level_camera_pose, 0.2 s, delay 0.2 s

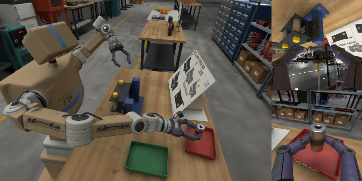R 292 541 463, 96 28 8, 8 0 -100, 26, tips 0 -20 145, 0 23 146. L -62 406 870, 46 67 -59, 79 0 61, 60, tips 0 39 146, 0 -38 147. Base. Camera 627, 1 57 82, 100 -3 0
R573635366596528508508500400026t500500500i500500500 L484601468546567441579500561060t500500500i500500500 B500500500

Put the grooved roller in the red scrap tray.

R574638366596528508508500400012t500526487i500460479 L485602468546567441579500561060i500499500
